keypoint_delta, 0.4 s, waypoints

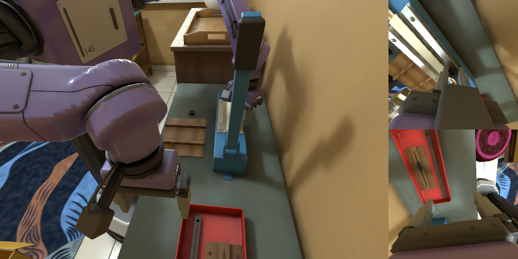R -81 328 170, 0 100 0, -99 0 12, 94. L 130 412 492, 0 100 0, 59 0 -81, 24. Base. Camera 524, -3 67 74, 100 4 0

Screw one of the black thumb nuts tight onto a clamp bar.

R500500500500500498501500500 L500510500497499504503499497 B500500499
